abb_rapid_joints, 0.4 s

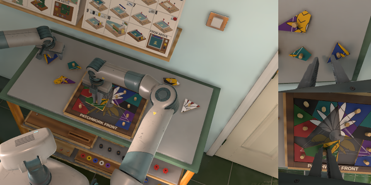R joints 105 10 -106 94 -76 76 84, 575 40 85, -1 0 -100, -7 -100 0, 12. L joints 111 44 -123 89 90 -60 53, 744 349 81, 33 4 -94, -13 99 -1, 36. Torso joints 602. Base. Camera -192 -312 1451, 54 11 -83, 34 -93 10
T_ROB_R: MoveAbsJ [105.2,9.5,-106.1,93.9,-75.5,76.1,84.3], vmax, fine, tool0;
T_ROB_R: g_MoveTo 11.7;
T_ROB_L: MoveAbsJ [111.4,43.7,-123.2,89.3,90.4,-59.8,52.7], vmax, fine, tool0;
T_ROB_L: g_MoveTo 35.7;
Set_torso [602.2];
Set_base [0.0,0.0,0.0];

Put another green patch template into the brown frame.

T_ROB_R: MoveAbsJ [104.7,2.6,-107.2,87.1,-73.8,74.2,106.7], vmax, fine, tool0;
T_ROB_R: g_MoveTo 0.0;
T_ROB_L: MoveAbsJ [107.8,46.4,-122.0,84.9,86.3,-58.2,52.3], vmax, fine, tool0;
Set_torso [601.0];
